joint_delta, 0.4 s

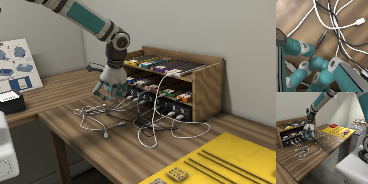R joints -7 21 106 19 58 -2, 544 132 75, -9 26 -96, 100 0 -9, 27, tips 0 -30 133, -20 7 93, 18 24 132, 2 5 132, -2 -6 134. Torso joints 549. Base. Camera 165 -793 459, 45 83 -34, 86 -50 -7

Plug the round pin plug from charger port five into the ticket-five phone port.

R500500500500500500506t500500499i500500500m500500500r507482479l517511480 B500500500
